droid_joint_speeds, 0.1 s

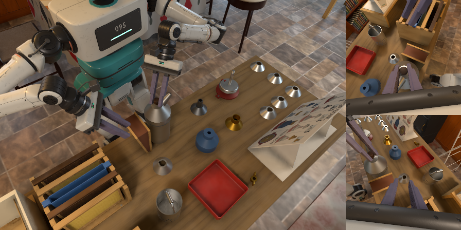R joints 53 80 -35 130 -83 70 1, 421 -223 271, 41 46 -79, 74 -67 0, 32. L joints 73 22 -61 121 -108 88 26, 391 -55 245, 23 -49 -84, -91 -42 -1, 23. Torso joints 380. Base. Camera 824 -438 958, -39 44 -81, 72 70 3

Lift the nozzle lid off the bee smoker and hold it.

[0.01, -0.01, 0.00, 0.00, -0.01, 0.01, 0.01, 0.75, 0.19, -0.06, 0.16, -0.09, 0.22, 0.14, 0.02, 0.99, 0.000, 0.000, 0.000, 0.00]
